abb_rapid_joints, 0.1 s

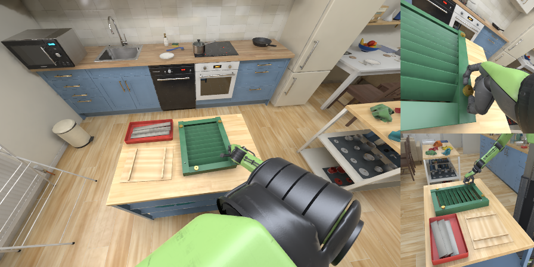R joints -23 38 97 -55 71, 336 -446 54, 0 0 -100, 65 -76 0, 7, tips 4 31 106, 31 63 108, 6 44 71, -10 41 64. Torso joints 920. Base. Head -35 52. Camera 112 -43 818, 51 -35 -79, -57 -82 0
MoveAbsJ [-23.0,38.3,97.2,-55.1,71.2], vmax, fine, tool0;
g_MoveTo 7.3;
Set_thumb [4.0,31.2,106.4];
Set_index [30.6,62.6,108.3];
Set_middle [6.5,44.4,71.3];
Set_ring [-10.0,41.1,63.7];
Set_torso [920.1];
Set_base [0.0,0.0,0.0];
Set_head [-34.9,51.9];

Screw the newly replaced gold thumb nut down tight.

MoveAbsJ [-23.0,38.3,97.1,-55.1,71.1], vmax, fine, tool0;
g_MoveTo 0.0;
Set_thumb [9.1,37.8,105.4];
Set_index [26.9,55.6,106.3];
Set_middle [6.5,44.4,71.0];
Set_ring [-9.9,41.1,63.5];
Set_base [0.1,0.0,0.0];
Set_head [-34.8,51.9];
